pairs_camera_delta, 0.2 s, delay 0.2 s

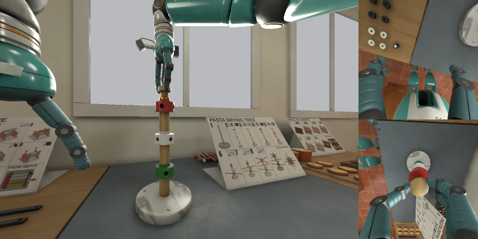R -46 -100 370, 0 100 0, -36 0 93, 29, tips 0 -22 145, 12 23 146, -12 24 146. L -212 62 144, 1 100 0, 86 0 51, 126, tips 0 75 145, 12 -74 147, -12 -74 147. Base. Head -31 0. Camera 254, 0 -100 0

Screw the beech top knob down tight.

R: position x=+1 y=+0 z=+0 rotation rx=+0.1 ry=+52.7 rz=+0.0 grip=-15 thumb thumb_x=+0 thumb_y=+27 thumb_z=-12 index index_x=+0 index_y=-23 index_z=-8 middle middle_x=+0 middle_y=-25 middle_z=-9 | L: position x=+0 y=+0 z=+0 | base forward=+0 left=+0 turn_left=+0.0
